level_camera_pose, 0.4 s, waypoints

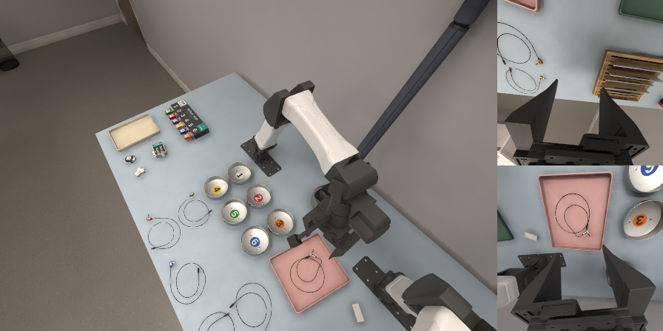R 170 635 175, 5 99 -14, -61 14 78, 75. L 96 625 -114, -5 100 -5, 53 -1 -85, 75. Camera 1567, -2 83 56, 100 3 0
R542659294505599486439514578075 L524656221495600495553499415075

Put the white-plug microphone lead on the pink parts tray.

done
